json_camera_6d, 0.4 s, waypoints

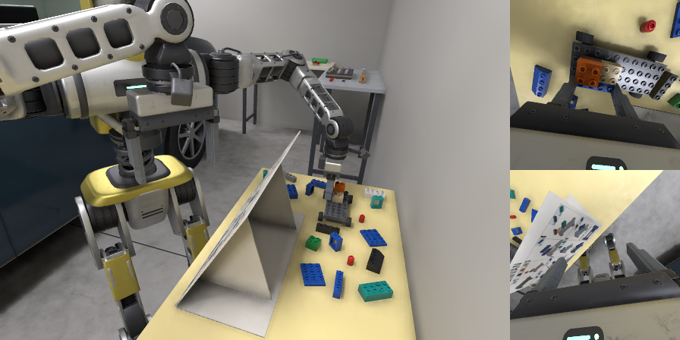R -122 -8 475, -3 89 45, -80 25 -54, 110. L 237 66 946, -2 89 45, -31 42 -85, 62. Base. Camera 532, 3 -89 -45
{"right": {"position": [-0.122, -0.008, 0.475], "rotation": [0.599, 0.377, -0.706, -0.800, 0.254, -0.543], "gripper": 0.110}, "left": {"position": [0.237, 0.066, 0.946], "rotation": [0.951, 0.160, -0.264, -0.308, 0.423, -0.852], "gripper": 0.062}, "base": [0.000, 0.000, 0.000]}

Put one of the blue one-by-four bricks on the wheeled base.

{"right": {"position": [-0.122, -0.008, 0.475], "rotation": [0.600, 0.377, -0.706, -0.800, 0.254, -0.544], "gripper": 0.110}, "left": {"position": [0.237, 0.066, 0.946], "rotation": [0.951, 0.160, -0.264, -0.307, 0.423, -0.853], "gripper": 0.073}, "base": [0.000, 0.000, 0.000]}
